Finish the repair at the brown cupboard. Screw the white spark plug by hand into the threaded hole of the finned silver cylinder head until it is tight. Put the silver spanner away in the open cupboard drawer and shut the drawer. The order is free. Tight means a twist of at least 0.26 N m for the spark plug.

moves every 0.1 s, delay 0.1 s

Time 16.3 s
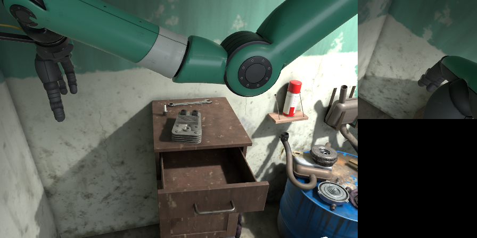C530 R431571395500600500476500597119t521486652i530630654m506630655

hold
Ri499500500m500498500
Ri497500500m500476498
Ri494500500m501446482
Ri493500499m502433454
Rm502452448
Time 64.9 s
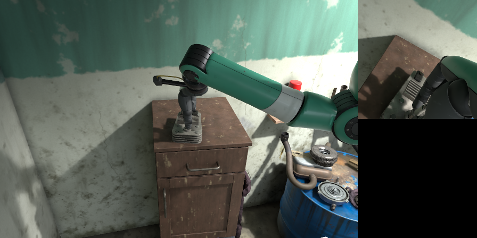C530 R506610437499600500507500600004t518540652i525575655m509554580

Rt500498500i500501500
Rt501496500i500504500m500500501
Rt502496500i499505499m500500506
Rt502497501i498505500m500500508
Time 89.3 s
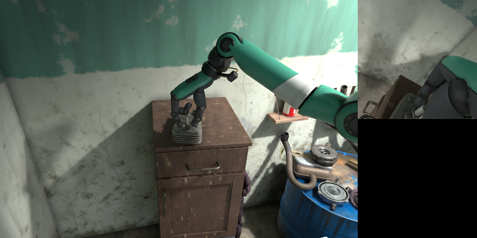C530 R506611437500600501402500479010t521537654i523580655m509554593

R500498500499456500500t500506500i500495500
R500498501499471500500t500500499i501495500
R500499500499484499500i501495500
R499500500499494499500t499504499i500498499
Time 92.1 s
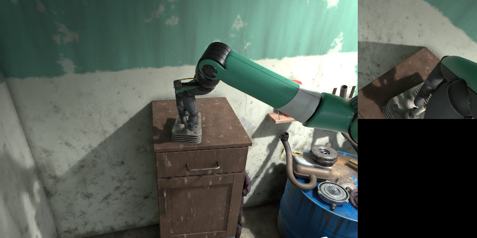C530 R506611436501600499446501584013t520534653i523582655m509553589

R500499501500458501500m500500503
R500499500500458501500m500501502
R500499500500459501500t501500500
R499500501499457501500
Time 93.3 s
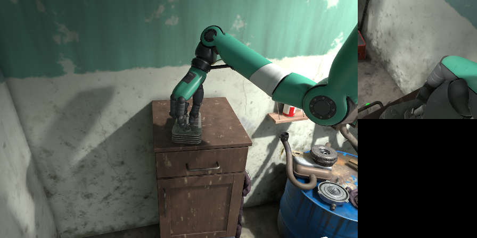C530 R506611437500600500424500435006t521539653i524576655m509554593

R500501500499511500500t503526491i504477491m500500496
R501501500500523500500t504536485i506467484
R501501500500539499500m500500496
R500502500500549500500t505533486m500500496
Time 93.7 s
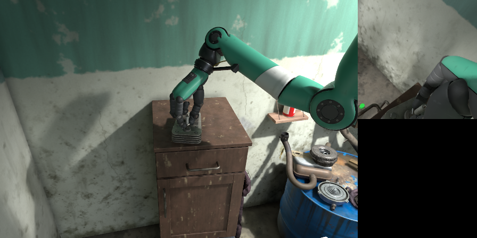C530 R506611437501600499406501466001t519543652i525573654m509555588

R501502500501550501500t507533486i505469485m500500496
R501502500501548500500m500500496
R501502500501545500500
R501502500501542501500t508533486m500500496
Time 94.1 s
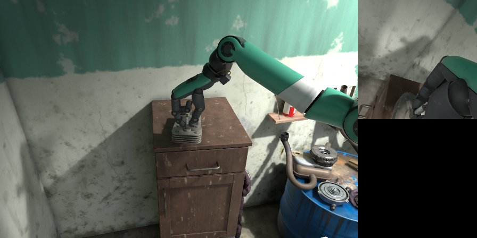C530 R506611437501600499407501538001t519543652i525573654m509555584

R501502500501542500500
R501502500501542500500i505469486m500500496
R501502500501542500500
R501502500501546499500
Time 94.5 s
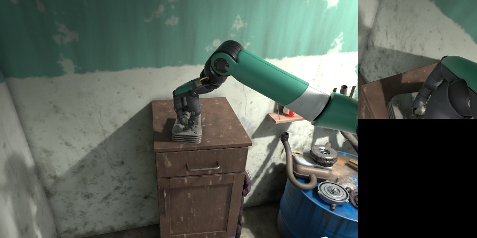C530 R506611437499600499448500586001t519543652i525573654m509555579

R500501500500549499500t507528489i504473488m500501499
R500500500500540499500t503512496i501488496m500501500
R501499500501526499500t499500500i501500500m500500501
R501499499501513499500t500499500i501501500
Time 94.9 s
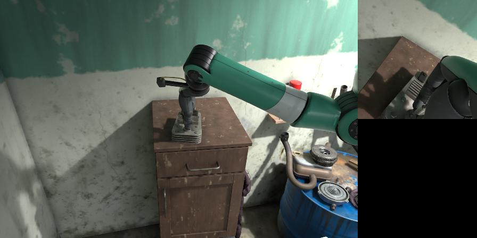C530 R506611437499600500504500600003t520541652i525574654m509555579

R500499500500505499500i500502500
Rt500499500i499502500
Rt500497500i500503500
Ri500503500
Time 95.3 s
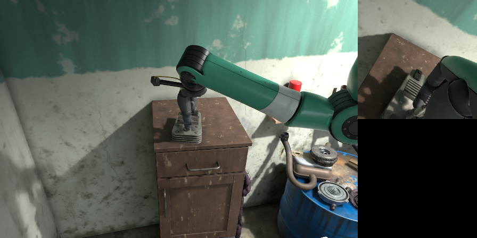C530 R506611436500600500509500600007t519539653i525577655m509555580

Ri500501500
R500500499500499500500t501498500i499501500m500499505
R500500500500493500500t502498500i499501500m500499508
R500500500500486500500i499502500m500499509
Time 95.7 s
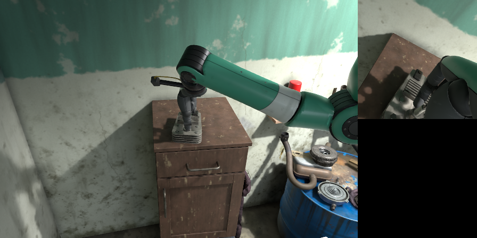C530 R506611436500600500504500600010t520536653i524579655m509554584

R500500500500472500500m500500504
R500500500500457500500m500500503
R501500500500453500500m500500503
R500499501500456501500
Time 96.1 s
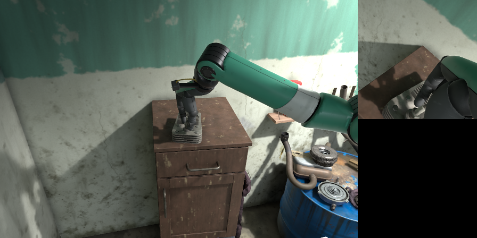C530 R506611436501600500450501586011t521536653i524581655m509553590

R500499501500458501500m499501503
R500499501499458501500
R500499501499458501500
R499500501499457501500
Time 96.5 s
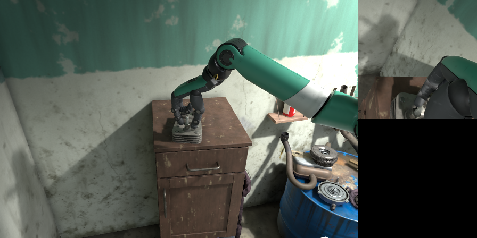C530 R506611437501600500405501531012t521536653i524581655m508554593

R499500500499455501500
R499500500499453500500t501502500i500498500
R500499500499450500500t501503500i500496500
R500499501499451500500
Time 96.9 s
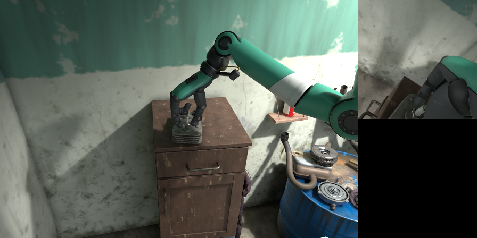C530 R506611436500600501405500468009t521537653i524579655m508554593

R499499501499464500500t500503500i500496500
R499499501499479499500t500502501i500496501
R500499500499490499500t499499501
R500499500499500500500t499497500i500497500
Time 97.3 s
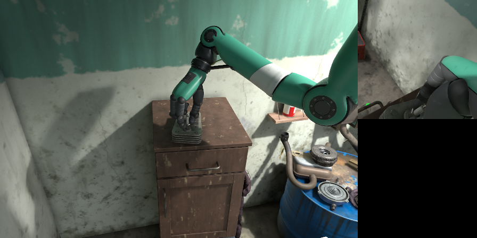C530 R506611437500600500424500435006t522539653i524575656m508554593

R501500500500509500500t501509497i502490496m500500499
R501501500500520499500t502523493i504478491m501500496
R500502500500536499500t504534487i506467484
R501502500500548500500t505533487m500500496
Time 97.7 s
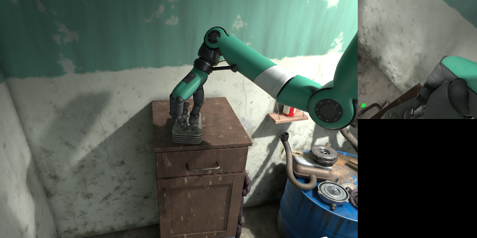C530 R506611437501600500407501463002t520541652i525572654m509555590

R501502500501550501500i506468485m500500496
R501502500501548501500m500500496
R501502500501546501500t508533487i505468485m500500496
R501502500501543500500m500500496
